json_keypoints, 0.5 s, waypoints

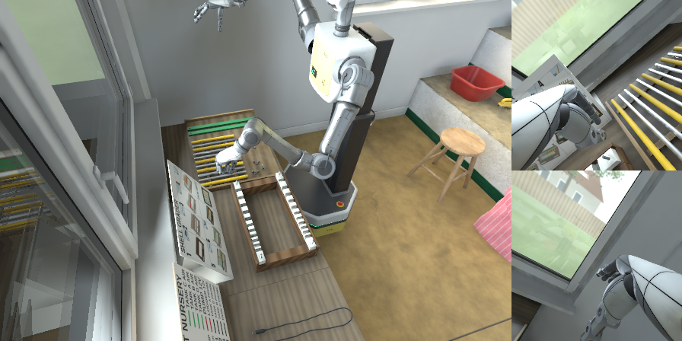R 589 -355 492, 43 0 -90, 89 -15 43, 104, tips 9 -10 133, 25 112 135, 7 113 135, -11 113 131. L 669 314 141, 0 1 -100, -99 11 0, 4, tips 16 -36 135, 17 -66 135, 7 -47 80, -11 -44 71. Base. Camera 810 1207 1101, -20 -66 -73, -96 28 0
{"right": {"points": [537.6, -355.0, 600.4, 534.2, -345.8, 465.7, 644.6, -364.2, 518.5], "thumb": [8.7, -10.1, 133.0], "index": [24.9, 112.3, 134.9], "middle": [6.5, 112.7, 135.3], "ring": [-11.4, 113.2, 131.3]}, "left": {"points": [669.1, 312.1, 261.1, 657.2, 315.1, 141.1, 681.5, 312.3, 141.1], "thumb": [16.0, -35.6, 134.8], "index": [16.8, -65.6, 135.5], "middle": [6.7, -47.0, 80.4], "ring": [-11.2, -43.7, 71.2]}, "base": [0.0, 0.0, 0.000]}

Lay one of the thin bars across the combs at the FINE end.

{"right": {"points": [537.3, -354.0, 600.8, 533.9, -344.7, 466.2, 644.2, -363.1, 518.9], "thumb": [8.8, -9.9, 133.1], "index": [24.9, 112.2, 134.9], "middle": [6.5, 112.7, 135.4], "ring": [-11.4, 113.0, 131.4]}, "left": {"points": [672.1, 291.8, 250.7, 662.3, 300.2, 130.7, 681.8, 283.6, 130.7], "thumb": [15.7, -35.0, 134.7], "index": [16.6, -66.7, 135.6], "middle": [6.7, -46.9, 80.3], "ring": [-11.2, -43.6, 71.2]}, "base": [0.0, -0.1, 0.000]}
